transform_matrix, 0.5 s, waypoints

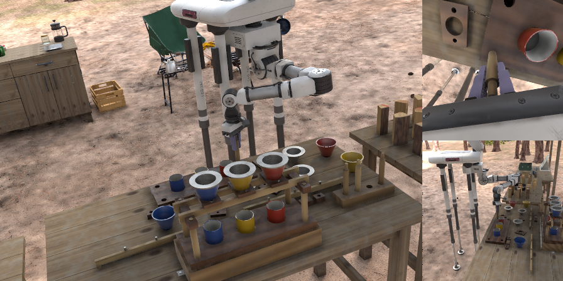R 391 -299 108, 1 0 -100, 31 -95 0, 19. Base. Camera 1856 -1211 1010, -79 43 -45, 52 84 -12
matrix: 0.951 0.308 0.009 0.391 0.308 -0.951 0.002 -0.299 0.010 0.001 -1.000 0.108; gripper: 0.019
base: 0.000 0.000 0.000

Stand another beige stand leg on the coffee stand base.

matrix: 0.951 0.308 0.010 0.391 0.308 -0.951 0.002 -0.299 0.010 0.001 -1.000 0.113; gripper: 0.038
